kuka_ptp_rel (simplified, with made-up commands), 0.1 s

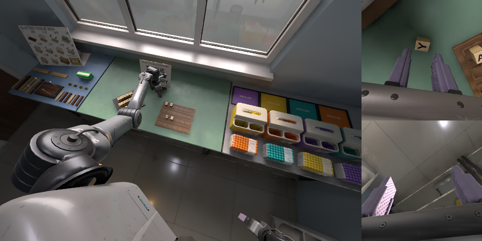R joints 8 71 -40 118 -71 -31 121, 280 -370 887, 0 0 -100, 0 100 0, 94. L joints 27 23 33 51 -24 -85 152, 496 590 857, 0 0 -100, -22 -98 0, 36. Torso joints 543. Base. Head 45 66. Camera 202 42 1652, 29 29 -91, 71 -71 0

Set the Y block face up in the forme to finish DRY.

L: PTP_REL {A1 0.37, A2 0.28, A3 -0.71, A4 -1.40, A5 0.51, A6 1.04, A7 -0.11}
